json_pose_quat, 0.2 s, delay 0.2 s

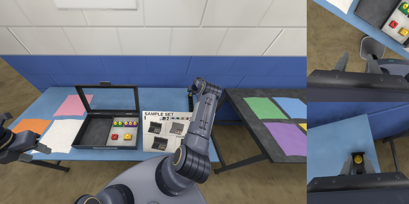R 556 -672 42, 31 -20 -93, -55 -83 0, 28. L 316 321 331, 0 0 -100, 1 -100 0, 50. Base. Head -24 49. Camera 44 -33 751, 60 -27 -75, -41 -91 0
{"right": {"position": [0.556, -0.672, 0.042], "rotation": [0.052, 0.940, -0.283, 0.181], "gripper": 0.028}, "left": {"position": [0.316, 0.321, 0.331], "rotation": [0.001, 1.000, 0.005, 0.000], "gripper": 0.050}, "base": [0.000, 0.000, 0.000], "head": [-0.420, 0.852]}

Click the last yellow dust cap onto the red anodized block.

{"right": {"position": [0.557, -0.671, 0.036]}}
